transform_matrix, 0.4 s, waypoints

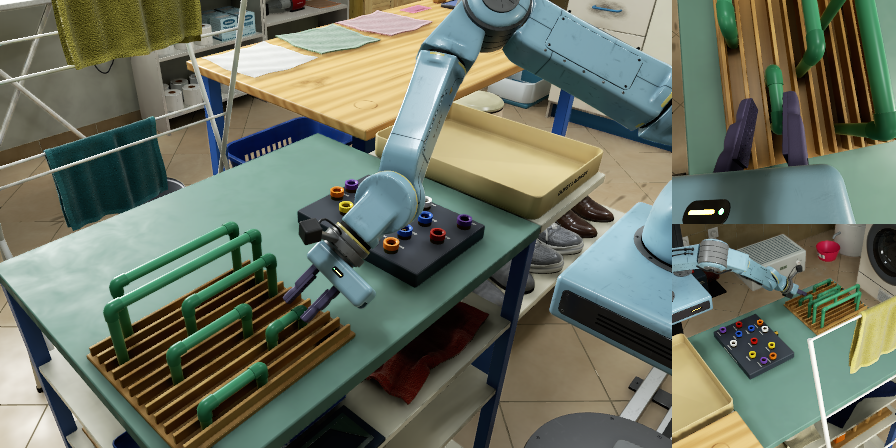R 412 546 79, 21 78 -59, 93 2 36, 26. Camera -71 953 612, 59 -60 -54, -71 -70 0
matrix: -0.297 0.931 0.213 0.412 0.629 0.022 0.777 0.546 0.719 0.365 -0.592 0.079; gripper: 0.026

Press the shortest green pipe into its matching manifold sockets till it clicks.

matrix: -0.293 0.931 0.219 0.418 0.630 0.016 0.776 0.558 0.719 0.366 -0.591 0.053
